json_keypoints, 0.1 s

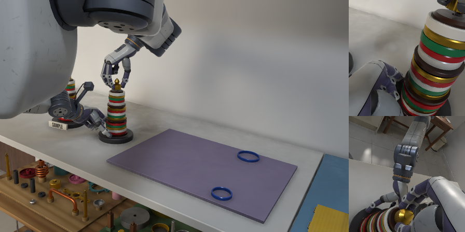R 633 -43 197, 1 0 -100, -57 82 0, 21, tips 15 28 124, 24 63 125, 6 65 125, -10 40 65, -21 39 59. L 627 -18 30, 20 -68 -71, -96 -27 -1, 53, tips 16 0 124, 15 -93 126, 6 -44 75, -10 -40 66, -21 -39 60. Base. Camera -427 -375 468, 94 11 -32, 14 -99 7
{"right": {"points": [632.5, -42.7, 317.4, 645.0, -59.6, 197.5, 621.7, -25.7, 197.3], "thumb": [15.2, 27.9, 124.4], "index": [23.7, 62.7, 125.1], "middle": [5.9, 65.2, 124.9], "ring": [-9.9, 40.3, 64.8], "little": [-21.0, 38.9, 58.6]}, "left": {"points": [603.8, 63.2, 115.2, 592.1, -28.2, 30.1, 662.7, -8.3, 30.6], "thumb": [16.4, 0.1, 124.3], "index": [14.8, -93.0, 125.8], "middle": [6.1, -43.6, 74.7], "ring": [-10.0, -39.7, 66.1], "little": [-21.1, -38.7, 59.5]}, "base": [0.0, 0.0, 0.000]}

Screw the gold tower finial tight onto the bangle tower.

{"right": {"points": [635.4, -42.7, 316.1, 642.3, -53.2, 196.1, 628.7, -32.2, 196.1], "thumb": [16.1, 37.6, 121.7], "index": [22.7, 58.5, 123.9], "middle": [5.9, 63.3, 123.9], "ring": [-9.9, 40.3, 61.8], "little": [-20.2, 38.9, 55.9]}, "left": {"points": [603.9, 60.7, 103.7, 592.4, -29.7, 17.7, 661.7, -9.8, 17.8], "thumb": [9.6, -1.9, 124.3], "index": [12.8, -94.1, 125.4], "middle": [6.1, -43.8, 74.8], "ring": [-10.1, -39.9, 65.8], "little": [-20.7, -38.6, 59.5]}, "base": [0.0, 0.1, 0.000]}
